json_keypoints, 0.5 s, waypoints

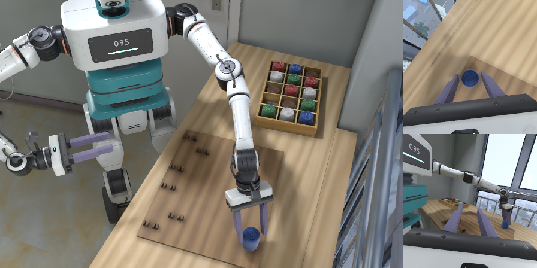R 398 -114 1040, -3 100 0, 100 3 0, 44. L 737 242 857, 38 0 -93, 0 -100 0, 67. Base. Camera 1249 -84 1935, -65 21 -73, 31 95 0
{"right": {"points": [401.9, -234.3, 1040.5, 365.6, -115.5, 1040.3, 430.0, -113.3, 1040.3]}, "left": {"points": [691.8, 242.2, 968.2, 736.9, 198.4, 857.1, 736.9, 285.3, 856.8]}, "base": [0.0, 0.0, 0.000]}

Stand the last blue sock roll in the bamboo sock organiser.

{"right": {"points": [402.2, -234.4, 1040.2, 365.9, -115.6, 1040.0, 430.3, -113.4, 1040.0]}, "left": {"points": [691.9, 242.1, 968.2, 736.9, 206.8, 857.1, 736.9, 276.8, 856.9]}}
